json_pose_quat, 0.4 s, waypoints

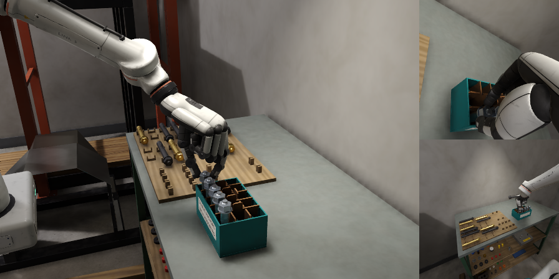R 583 -234 125, -4 -14 -99, 82 -58 4, 10, tips 22 45 176, 22 87 177, 9 64 89, -15 61 79, -31 59 72. Base. Camera 284 -982 553, 35 85 -40, 92 -39 -3
{"arm": {"position": [0.583, -0.234, 0.125], "rotation": [0.051, 0.886, 0.458, -0.051], "gripper": 0.010, "thumb": [0.022, 0.045, 0.176], "index": [0.022, 0.087, 0.177], "middle": [0.009, 0.064, 0.089], "ring": [-0.015, 0.061, 0.079], "little": [-0.031, 0.059, 0.072]}, "base": [0.000, 0.000, 0.000]}

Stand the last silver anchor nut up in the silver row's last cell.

{"arm": {"position": [0.583, -0.234, 0.123], "rotation": [0.050, 0.886, 0.457, -0.051], "gripper": 0.018, "thumb": [0.022, 0.037, 0.176], "index": [0.022, 0.096, 0.177], "middle": [0.009, 0.062, 0.095], "ring": [-0.015, 0.061, 0.083], "little": [-0.030, 0.057, 0.076]}}
